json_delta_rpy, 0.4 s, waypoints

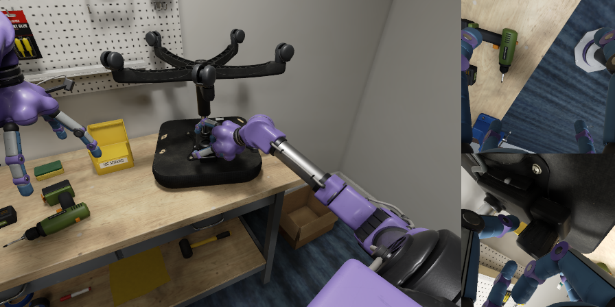R 737 -495 154, 82 15 -55, -19 98 -1, 80, tips 0 -50 179, -26 0 113, 0 50 179, -65 0 179. L 736 -37 320, 0 0 -100, -47 -88 0, 195, tips 0 110 179, 110 0 179, 0 -110 179, -110 0 179. Camera 87 -57 667, 62 -53 -57, -65 -76 0

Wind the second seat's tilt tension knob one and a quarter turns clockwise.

{"right": {"position": {"x": 2.5, "y": -7.0, "z": 0.9}, "rotation": {"roll": 0.2, "pitch": 0.1, "yaw": 29.4}, "index": {"index_x": -0.1, "index_y": 0.0, "index_z": -0.3}, "middle": {"middle_x": -0.1, "middle_y": -0.1, "middle_z": 0.0}, "ring": {"ring_x": -0.3, "ring_y": 0.0, "ring_z": 0.1}}, "left": {"position": {"x": -0.2, "y": -0.2, "z": 0.0}}}
